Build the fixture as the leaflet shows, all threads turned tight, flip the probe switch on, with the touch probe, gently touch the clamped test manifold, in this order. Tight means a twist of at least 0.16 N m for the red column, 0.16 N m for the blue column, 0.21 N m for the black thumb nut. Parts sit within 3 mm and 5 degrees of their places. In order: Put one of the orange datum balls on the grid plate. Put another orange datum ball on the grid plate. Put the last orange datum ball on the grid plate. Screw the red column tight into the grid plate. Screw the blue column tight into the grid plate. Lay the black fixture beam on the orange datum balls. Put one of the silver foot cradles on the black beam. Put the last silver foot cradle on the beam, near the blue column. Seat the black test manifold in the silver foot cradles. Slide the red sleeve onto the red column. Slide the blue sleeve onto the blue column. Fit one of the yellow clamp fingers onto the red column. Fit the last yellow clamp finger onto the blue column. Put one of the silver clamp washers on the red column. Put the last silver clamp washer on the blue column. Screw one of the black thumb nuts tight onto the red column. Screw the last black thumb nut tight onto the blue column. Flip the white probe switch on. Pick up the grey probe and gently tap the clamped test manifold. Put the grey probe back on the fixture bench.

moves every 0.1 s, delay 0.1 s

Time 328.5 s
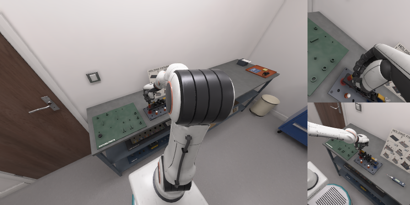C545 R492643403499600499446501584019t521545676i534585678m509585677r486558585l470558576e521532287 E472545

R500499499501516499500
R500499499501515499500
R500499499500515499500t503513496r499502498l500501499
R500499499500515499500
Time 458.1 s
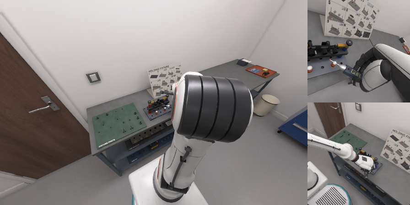C545 R547652397503600496529503596022t522544677i534587678m509588678r485561579l469559572e523531281 E472545

R508504509501489501500
R508504509501489501500
R508504510501489501500
R510505513501488501500
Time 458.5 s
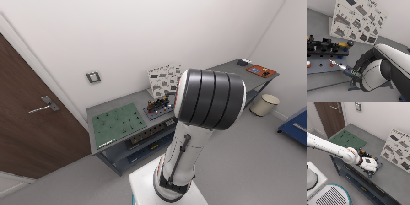C545 R551654401502600497512503599022t522544677i534587678m509588678r485561579l469559572e525532287 E472545

R512507517501487501500
R513507519501486502500
R514508520501485502500
R518510529501484501500
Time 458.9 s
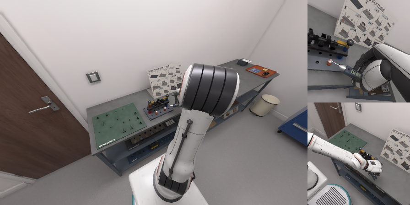C545 R556657408502600497492503600022t521544677i534587678m509588678r485561579l469559572e531535298 E472545

R523513538501482501500
R525514543501484501500
R525513544502487501500
R524512545502490501500
